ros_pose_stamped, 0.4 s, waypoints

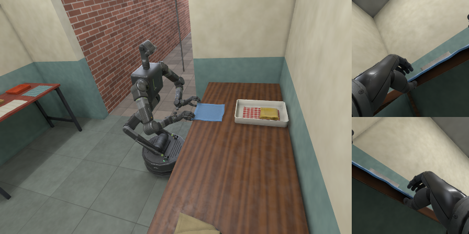R 423 -116 8, 94 5 -34, 34 1 94, 31, tips 15 24 124, 21 69 125, 4 70 125, -13 69 121, -27 72 110. L 422 104 9, 94 -5 -35, -35 0 -94, 31, tips 15 -24 124, 21 -70 125, 4 -71 125, -12 -69 122, -27 -72 109. Base. Camera 826 -1386 986, -33 75 -58, 94 31 -13
right_pose: {position: {x: 0.4235, y: -0.1161, z: 0.0082}, orientation: {x: 0.567, y: 0.591, z: 0.420, w: 0.392}}
right_gripper: {position: 0.0306}
right_thumb: {thumb_x: 0.0152, thumb_y: 0.0242, thumb_z: 0.1241}
right_index: {index_x: 0.0212, index_y: 0.0692, index_z: 0.1254}
right_middle: {middle_x: 0.0039, middle_y: 0.0703, middle_z: 0.1250}
right_ring: {ring_x: -0.0126, ring_y: 0.0694, ring_z: 0.1215}
right_little: {little_x: -0.0272, little_y: 0.0718, little_z: 0.1096}
left_pose: {position: {x: 0.4219, y: 0.1043, z: 0.0087}, orientation: {x: -0.570, y: 0.591, z: -0.418, w: 0.390}}
left_gripper: {position: 0.0314}
left_thumb: {thumb_x: 0.0152, thumb_y: -0.0242, thumb_z: 0.1240}
left_index: {index_x: 0.0210, index_y: -0.0703, index_z: 0.1251}
left_middle: {middle_x: 0.0041, middle_y: -0.0709, middle_z: 0.1252}
left_ring: {ring_x: -0.0123, ring_y: -0.0695, ring_z: 0.1217}
left_little: {little_x: -0.0270, little_y: -0.0717, little_z: 0.1094}
base: {forward: 0.0000, left: 0.0000, turn_left: 0.000}

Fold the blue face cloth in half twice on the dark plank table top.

right_pose: {position: {x: 0.4216, y: -0.1167, z: 0.0082}, orientation: {x: 0.571, y: 0.592, z: 0.419, w: 0.385}}
right_gripper: {position: 0.0189}
right_thumb: {thumb_x: 0.0152, thumb_y: 0.0293, thumb_z: 0.1242}
right_index: {index_x: 0.0212, index_y: 0.0620, index_z: 0.1254}
right_middle: {middle_x: 0.0040, middle_y: 0.0624, middle_z: 0.1250}
right_ring: {ring_x: -0.0126, ring_y: 0.0622, ring_z: 0.1215}
right_little: {little_x: -0.0273, little_y: 0.0642, little_z: 0.1096}
left_pose: {position: {x: 0.4200, y: 0.1037, z: 0.0087}, orientation: {x: -0.573, y: 0.594, z: -0.412, w: 0.387}}
left_gripper: {position: 0.0223}
left_thumb: {thumb_x: 0.0152, thumb_y: -0.0281, thumb_z: 0.1236}
left_index: {index_x: 0.0210, index_y: -0.0662, index_z: 0.1251}
left_middle: {middle_x: 0.0041, middle_y: -0.0658, middle_z: 0.1252}
left_ring: {ring_x: -0.0122, ring_y: -0.0627, ring_z: 0.1217}
left_little: {little_x: -0.0280, little_y: -0.0647, little_z: 0.1095}
base: {forward: -0.0002, left: 0.0000, turn_left: 0.000}
